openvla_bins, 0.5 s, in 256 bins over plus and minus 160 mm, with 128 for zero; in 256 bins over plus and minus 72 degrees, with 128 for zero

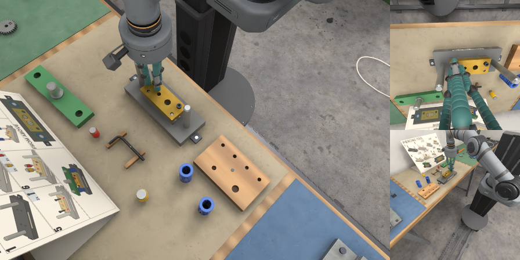R -102 -123 715, -4 39 92, 100 9 0, 19. Base. Camera 1564, 5 -39 -92

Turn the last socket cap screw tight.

128 128 128 132 90 37 37 128 128 128
